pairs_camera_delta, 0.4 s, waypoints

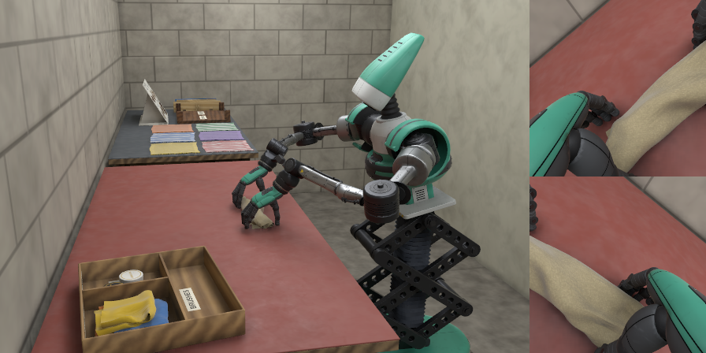R -47 98 1911, 2 98 18, -96 6 -26, 80, tips 15 2 126, 21 96 126, 4 99 125, -13 98 122, -28 96 107. L -9 151 1730, -2 93 37, 100 -1 6, 86, tips 15 3 124, 21 -97 125, 4 -98 125, -12 -98 122, -28 -98 106. Base. Camera 641, 0 -96 -28

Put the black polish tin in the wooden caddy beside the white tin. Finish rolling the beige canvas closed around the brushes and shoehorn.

R: position x=+0 y=+1 z=+0 rotation rx=+0.0 ry=+0.0 rz=-0.2 grip=-50 thumb thumb_x=+1 thumb_y=+34 thumb_z=-4 index index_x=-1 index_y=-23 index_z=-1 middle middle_x=+0 middle_y=-18 middle_z=+0 ring ring_x=+0 ring_y=-8 ring_z=+0 little little_x=+0 little_y=-4 little_z=+2 | L: position x=+0 y=+1 z=+0 rotation rx=+0.1 ry=+0.1 rz=-0.2 grip=-2 thumb thumb_x=+0 thumb_y=-2 thumb_z=+0 index index_x=+0 index_y=-1 index_z=+0 middle middle_x=+0 middle_y=+2 middle_z=+0 ring ring_x=+0 ring_y=+3 ring_z=+0 little little_x=+0 little_y=+2 little_z=+1 | base forward=+0 left=+0 turn_left=+0.0
